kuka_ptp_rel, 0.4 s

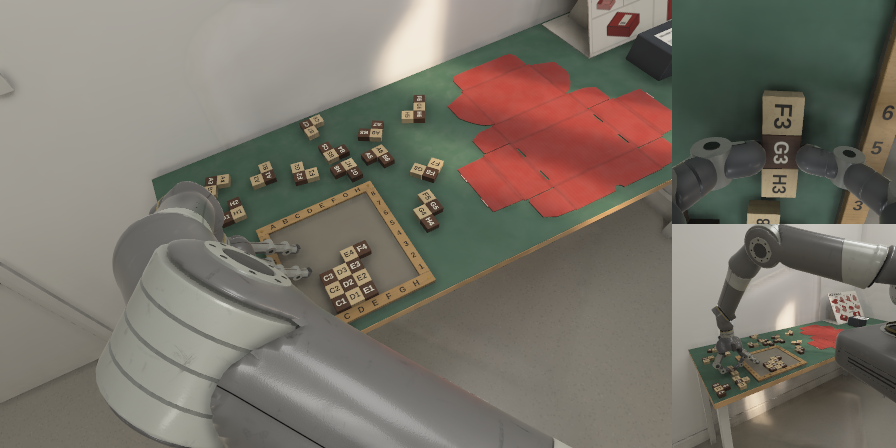R joints -52 69 -28 72 19 56 78, 607 374 17, 1 -3 -100, 23 -97 3, 21, tips 0 -26 159, 30 124 157, 0 19 161, -30 122 159. Torso joints 818. Base. Camera 199 199 775, 56 -4 -83, -25 -96 -12

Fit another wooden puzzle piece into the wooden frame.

PTP_REL {A1 -0.24, A2 -1.06, A3 -0.28, A4 0.57, A5 -0.45, A6 0.61, A7 -0.14}
GRIP(6.3)
SET_thumb({thumb_x 0.0, thumb_y 7.9, thumb_z -2.4})
SET_index({index_x 0.0, index_y -9.6, index_z 7.6})
SET_middle({middle_x 0.0, middle_y -10.5, middle_z -4.9})
SET_ring({ring_x 0.0, ring_y -13.3, ring_z 10.9})
